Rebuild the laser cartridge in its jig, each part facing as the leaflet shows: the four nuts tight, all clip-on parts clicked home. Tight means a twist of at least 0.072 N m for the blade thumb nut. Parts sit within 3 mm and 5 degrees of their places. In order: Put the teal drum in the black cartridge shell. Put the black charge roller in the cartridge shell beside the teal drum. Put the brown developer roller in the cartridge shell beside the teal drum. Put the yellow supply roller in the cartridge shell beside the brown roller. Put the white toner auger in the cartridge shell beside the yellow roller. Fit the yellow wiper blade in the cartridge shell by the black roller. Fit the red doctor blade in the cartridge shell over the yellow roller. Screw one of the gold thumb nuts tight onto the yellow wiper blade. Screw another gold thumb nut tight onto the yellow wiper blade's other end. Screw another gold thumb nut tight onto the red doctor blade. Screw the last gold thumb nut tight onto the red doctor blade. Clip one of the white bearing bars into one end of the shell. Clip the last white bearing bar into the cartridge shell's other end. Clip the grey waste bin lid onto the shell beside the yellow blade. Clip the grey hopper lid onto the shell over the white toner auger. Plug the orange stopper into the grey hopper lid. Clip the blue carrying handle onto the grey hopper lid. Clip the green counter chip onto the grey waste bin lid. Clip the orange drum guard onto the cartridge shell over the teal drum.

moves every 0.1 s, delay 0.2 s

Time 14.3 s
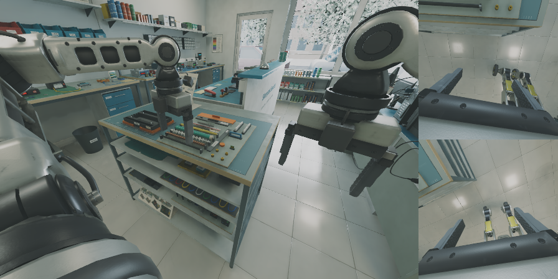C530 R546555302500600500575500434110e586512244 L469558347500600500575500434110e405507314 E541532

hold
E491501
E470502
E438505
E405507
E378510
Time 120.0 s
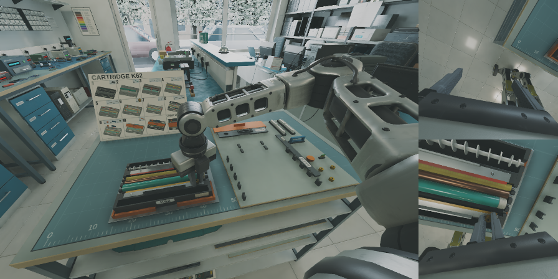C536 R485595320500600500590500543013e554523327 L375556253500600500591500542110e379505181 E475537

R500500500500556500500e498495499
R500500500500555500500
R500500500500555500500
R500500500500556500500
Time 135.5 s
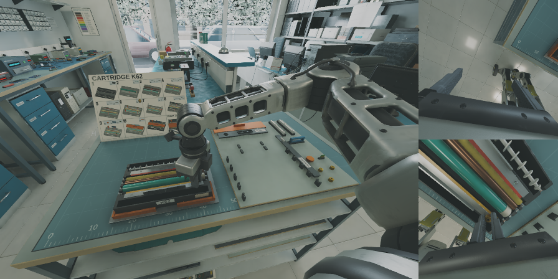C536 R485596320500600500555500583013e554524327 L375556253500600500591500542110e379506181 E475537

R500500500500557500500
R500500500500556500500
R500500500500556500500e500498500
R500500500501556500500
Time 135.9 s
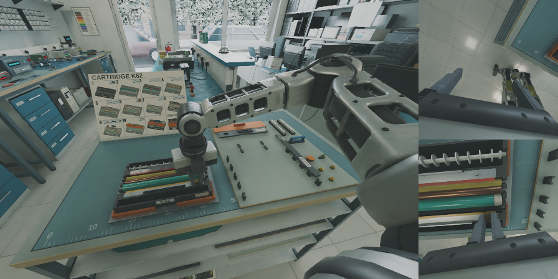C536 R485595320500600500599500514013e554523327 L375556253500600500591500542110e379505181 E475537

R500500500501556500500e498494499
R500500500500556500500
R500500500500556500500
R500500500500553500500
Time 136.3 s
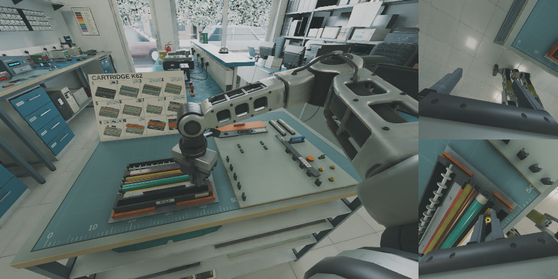C536 R485595320500600500577500436014e554521326 L375556253500600500591500542110e379505181 E475537

R500500500500533500500
R500500500500512500500
hold
hold
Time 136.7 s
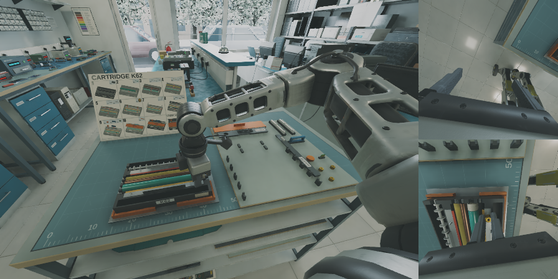C536 R485595320501600500537500407013e554521326 L375556253500600500591500542110e379505181 E475537

R500500500500501500510
R500500500500500500507
R500500500500500500500
hold
R501498500
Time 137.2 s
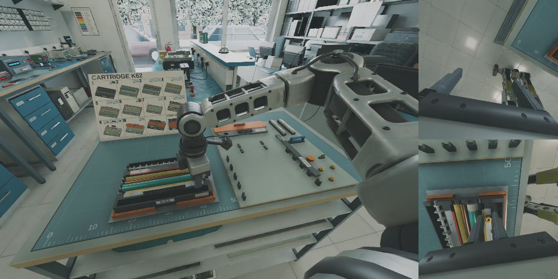C536 R485595320500600500537500407020e554521326 L375556253500600500591500542110e379505181 E475537

R504489501e505492498
R509480501500498500500e512488496
R519482501500489500500e522492494
R529489502500478500500e532498492
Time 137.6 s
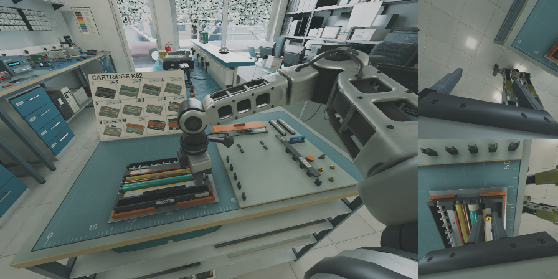C536 R487591321500600500538500407020e556519325 L375556253500600500591500542110e379505181 E475537

R538494504500469500500
R543497505500464500503
R547499504500462499500
R549499504500462499500
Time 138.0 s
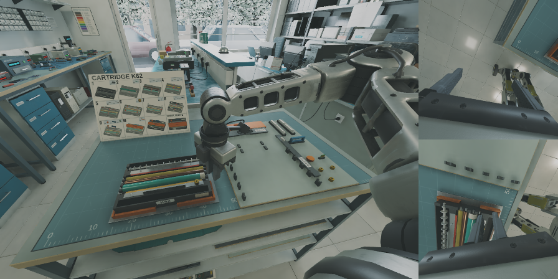C536 R502588322500600500572501431023e573520321 L374556253500600500591500542110e379505181 E475537

R550499505499462499500
R551500505499462500500
R551500505500462500500
R550500505500462499503
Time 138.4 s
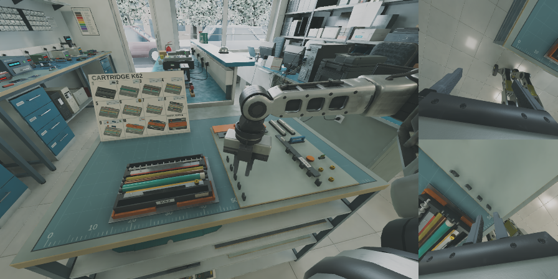C536 R524587324500600500598500481023e594526308 L375556253500600500591500542110e379505181 E475537

R550500504500461499500
R551500505500461499500
R551500505500462499500
R551500505500462499500e517519461
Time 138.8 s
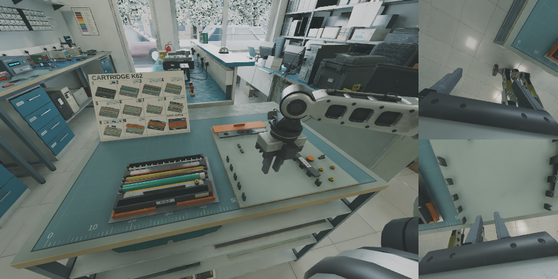C536 R546587326500600500592500538026e609534290 L375556253500600500591500542110e379505181 E475537

R551499505500462499500e513518465
R550499506500462500503e510517467
R551500506500461499500e507514471
R550500505500461499500
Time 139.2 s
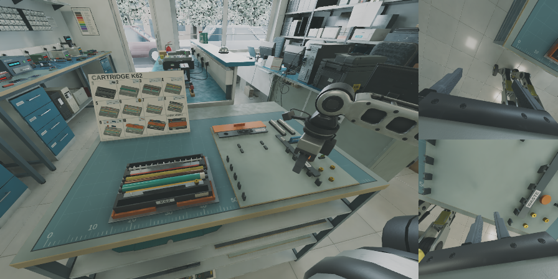C536 R568587328499600500557501582029e615542274 L375556253500600500591500542110e379505181 E475537

R548501505500462499500
R544503505500463499500
R538507504501468499500e501504488
R532511504501475500500e500505492
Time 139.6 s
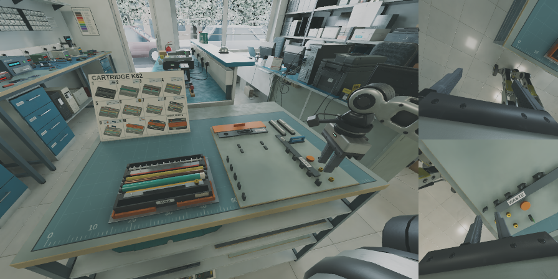C536 R589588330500600499504501600029e616545264 L375556253500600500591500542110e379505181 E475537

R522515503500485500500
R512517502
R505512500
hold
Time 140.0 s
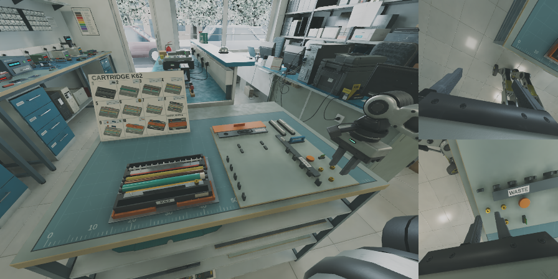C536 R599594331500600500480500598029e617546261 L374556253500600500591500542110e379505181 E475537

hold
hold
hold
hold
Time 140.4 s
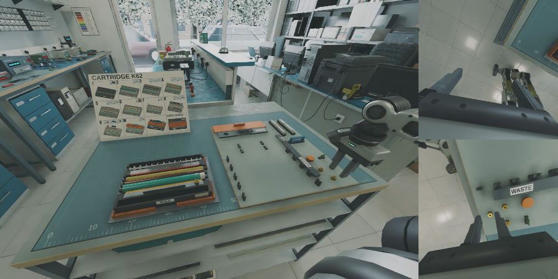C536 R599595331500600500480500598029e617546261 L375556253500600500591500542110e379505181 E475537

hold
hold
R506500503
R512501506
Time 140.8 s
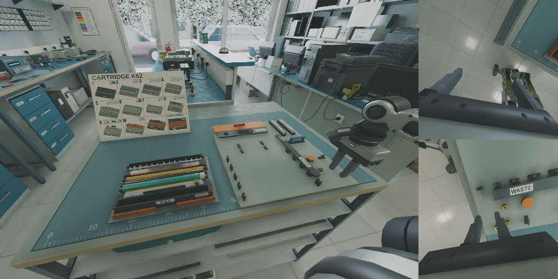C536 R599595331500600500480500598029e617546261 L375556253500600500591500542110e379505181 E475537

R514501506
R512500505
hold
R502500500
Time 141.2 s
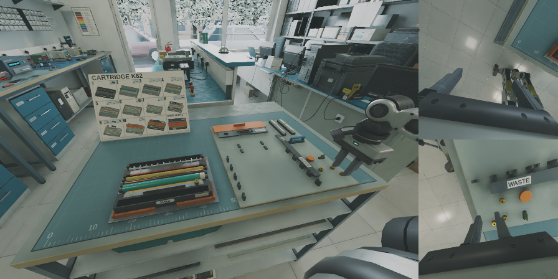C536 R604595333500600500480500598029e617545262 L375556253500600500591500542110e379505181 E475537

hold
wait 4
R502500501500504500500
R505500503500509500500
R507500504500513500500e499504503
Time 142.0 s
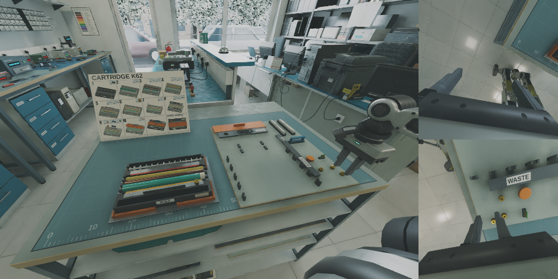C536 R605595333500600500481500598029e617545262 L375556253500600500591500542110e379505181 E475537

R508501504500516500500
R509501504501518500500
R510500504500518499500
R509500504500517500500
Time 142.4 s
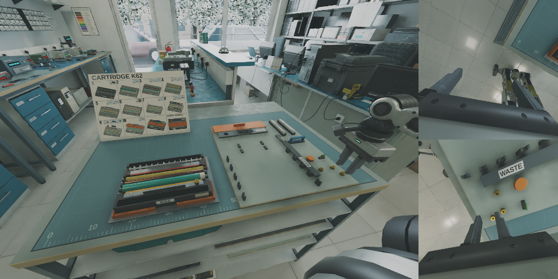C536 R608595335500600500502500600029e616546263 L375556253500600500591500542110e379505181 E475537

R508500504500516500500
R507500502500513500500
R505500502500509500500
hold
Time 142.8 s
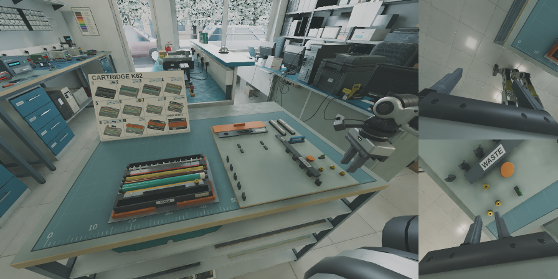C536 R612595336500600500527500596029e616545264 L375556253500600500591500542110e379505181 E475537

hold
hold
hold
hold
hold
